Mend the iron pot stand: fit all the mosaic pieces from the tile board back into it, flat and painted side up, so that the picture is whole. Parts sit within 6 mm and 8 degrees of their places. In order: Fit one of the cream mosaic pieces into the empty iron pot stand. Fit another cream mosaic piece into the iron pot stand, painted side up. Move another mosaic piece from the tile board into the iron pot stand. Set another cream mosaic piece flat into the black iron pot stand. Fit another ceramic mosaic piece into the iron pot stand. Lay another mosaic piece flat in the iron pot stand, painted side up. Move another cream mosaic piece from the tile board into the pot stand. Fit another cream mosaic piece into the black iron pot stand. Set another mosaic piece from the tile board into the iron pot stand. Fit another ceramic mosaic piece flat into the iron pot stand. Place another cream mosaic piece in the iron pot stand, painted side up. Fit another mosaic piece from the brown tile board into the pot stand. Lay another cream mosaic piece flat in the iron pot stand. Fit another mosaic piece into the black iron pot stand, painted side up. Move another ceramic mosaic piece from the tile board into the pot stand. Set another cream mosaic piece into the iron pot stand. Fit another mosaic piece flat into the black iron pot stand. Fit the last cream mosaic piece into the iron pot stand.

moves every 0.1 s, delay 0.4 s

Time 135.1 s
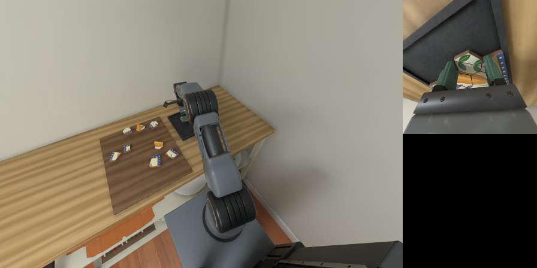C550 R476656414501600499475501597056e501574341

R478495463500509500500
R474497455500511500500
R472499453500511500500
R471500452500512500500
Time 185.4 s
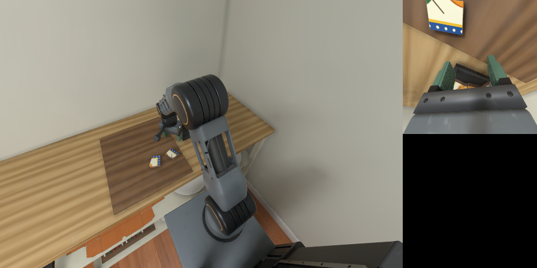C550 R465650366500600500407500536067e500548312

R500502492
hold
R500500500499500500500
hold
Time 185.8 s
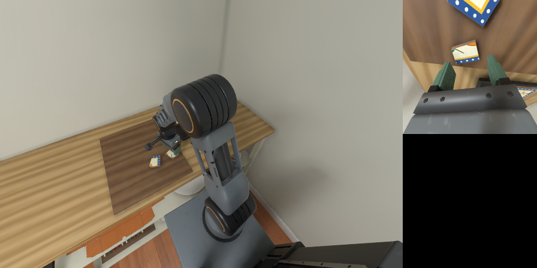C550 R465652351501600500424501565067e502544303

hold
R500508500500500500497
R500516500
R500515500500501500500
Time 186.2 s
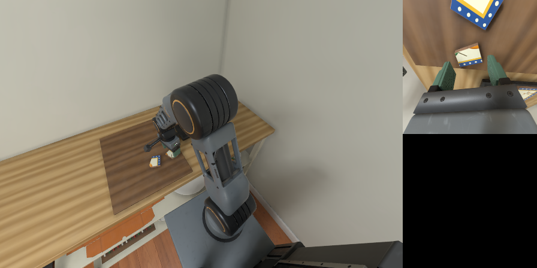C550 R465652349501600500426501567067e502544302

R500509500
R500504500500500500496
R500502500
R500501500500500500496
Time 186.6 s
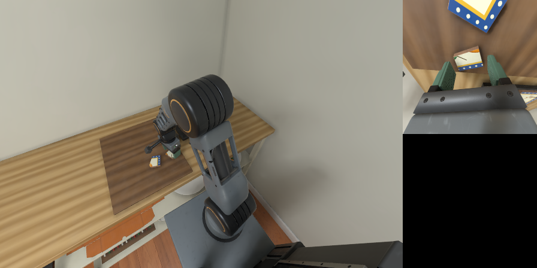C550 R465657349501600499426501567064e501545304

hold
R500500500500500500496
hold
R500499500
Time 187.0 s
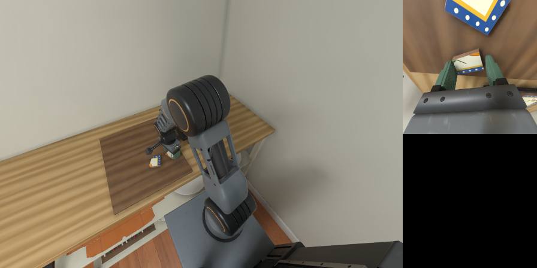C550 R465658349501600499426501568056e500546305

R500493500
R500487500500499501496
R500482503500495501500
R501481506500490500500
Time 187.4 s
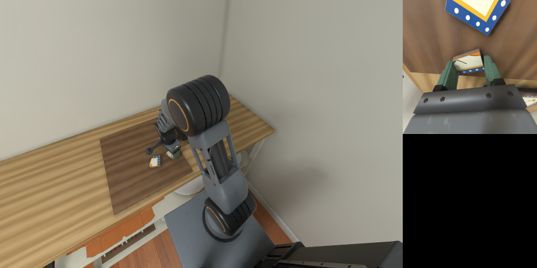C550 R465658349501600499426501568054e500546305

R501485511500481499500
R502491516501472500500
R502497520500466500500
R502499521500464500500
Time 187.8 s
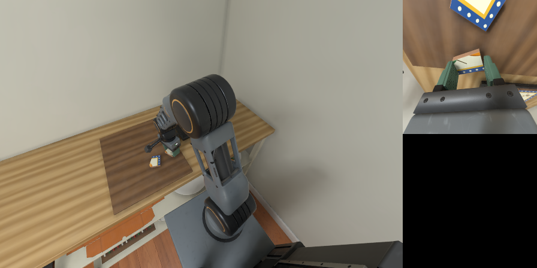C550 R465653350500600499423500564054e502544303

R502500521500463500500
R502500521501463500500
R502500521501463500500
R502500521500463500500
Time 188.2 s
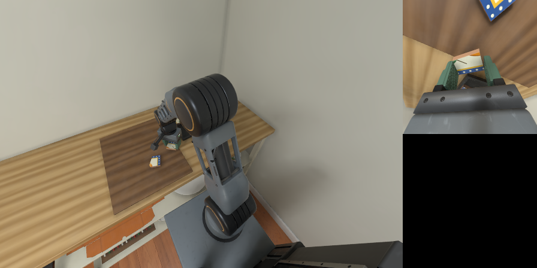C550 R466649357500600499404500527054e503544304

R502499521500463500500
R502499521501463500500
R502500520501463500500
R502500521500463500500
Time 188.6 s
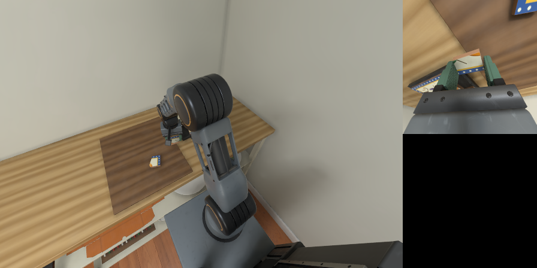C550 R467649366500600500404500473054e502547309

R502500521500463500500
R502500521500462500500
R502500520501462500500
R502500520501463500500
